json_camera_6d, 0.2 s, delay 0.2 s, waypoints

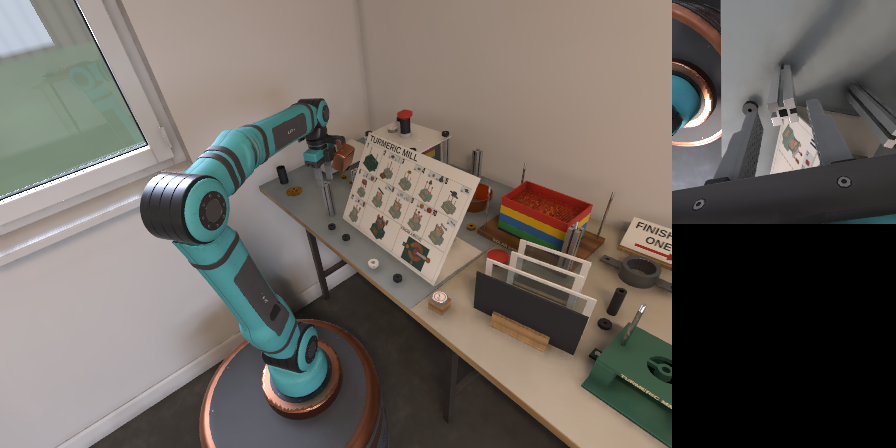R -36 -147 1208, 15 79 60, 52 -58 63, 41. Base. Camera 754, -15 -78 -60
{"arm": {"position": [-0.036, -0.147, 1.208], "rotation": [-0.842, -0.216, 0.495, 0.518, -0.579, 0.629], "gripper": 0.041}, "base": [0.000, 0.000, 0.000]}

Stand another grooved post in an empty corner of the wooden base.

{"arm": {"position": [-0.031, -0.125, 1.225], "rotation": [-0.842, -0.216, 0.495, 0.518, -0.580, 0.629], "gripper": 0.041}, "base": [0.000, 0.000, 0.000]}
